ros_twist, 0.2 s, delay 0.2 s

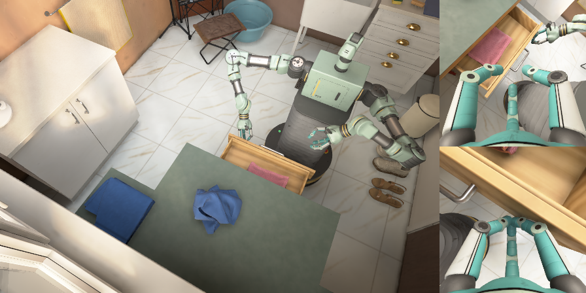R 412 -328 711, 52 36 -77, 18 -93 -32, 0, tips 0 -10 147, 4 1 146, -8 2 147. L 414 28 1002, 27 -64 -72, -41 -75 52, 38, tips 0 27 147, 23 -14 147, -24 -14 147. Base. Camera 1254 -57 2183, -43 -23 -87, -47 88 0

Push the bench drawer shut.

right_twist: {linear: {x: 0.144, y: 0.003, z: -0.007}, angular: {x: 0.08, y: -0.15, z: -0.12}}
right_gripper: {position: 0.000}
right_thumb: {thumb_x: 0.000, thumb_y: -0.007, thumb_z: 0.003}
right_index: {index_x: 0.000, index_y: 0.000, index_z: 0.000}
right_middle: {middle_x: 0.000, middle_y: 0.000, middle_z: 0.000}
left_twist: {linear: {x: 0.000, y: 0.000, z: 0.000}, angular: {x: 0.00, y: 0.00, z: 0.00}}
left_gripper: {position: 0.038}
left_thumb: {thumb_x: 0.000, thumb_y: 0.000, thumb_z: 0.000}
left_index: {index_x: 0.000, index_y: 0.000, index_z: 0.000}
left_middle: {middle_x: 0.000, middle_y: 0.000, middle_z: 0.000}
cmd_vel: {linear: {x: 0.000, y: 0.000}, angular: {z: 0.00}}
